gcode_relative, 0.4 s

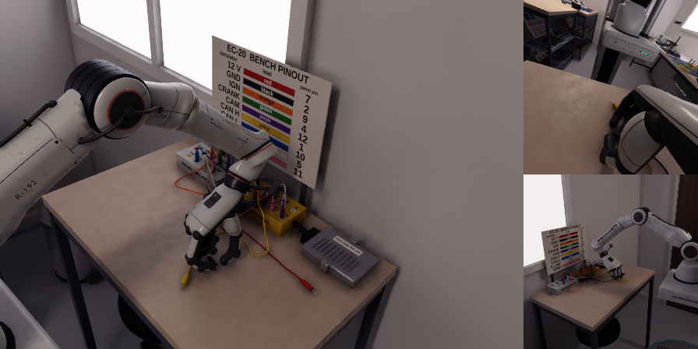R 564 -56 9, -8 -22 -97, -94 33 1, 4, tips 24 48 155, 25 86 157, 9 61 102, -14 57 92, -31 56 85. Base. Camera 57 -570 778, 65 51 -57, 65 -76 6

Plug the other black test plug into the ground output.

G91 G1 X7.8 Y31.8 Z31.7 A-3.1 B0.9 C5.5 S4.1
M100 (middle) 0.2 0.7 2.6
